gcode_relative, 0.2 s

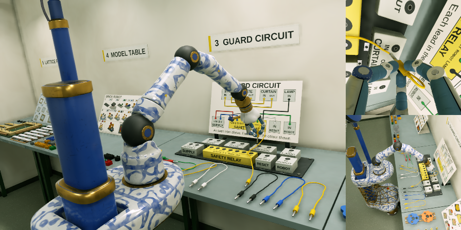R 702 -128 867, 46 -9 -88, 87 -16 47, 13, tips 0 -17 146, 12 3 147, -13 3 147. Base. Camera -553 -697 1322, 73 64 -24, 63 -77 -12

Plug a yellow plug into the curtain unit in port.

G91 G1 X12.6 Y-0.8 Z-6.7 A-0.7 B-3.0 C0.0 S0.0
